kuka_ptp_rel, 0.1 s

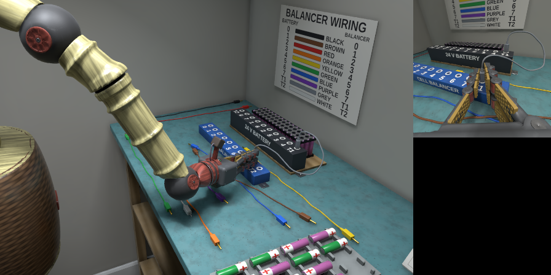R joints 28 19 95 36 122 63 25, 732 -134 64, 91 37 -16, 38 -93 1, 10. Torso joints 295. Base. Camera 239 -877 576, 38 80 -45, 90 -43 0

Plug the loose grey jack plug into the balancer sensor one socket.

PTP_REL {A1 0.01, A2 -0.06, A3 0.03, A4 0.04, A5 0.00, A6 0.02, A7 -0.02}
GRIP(25.8)
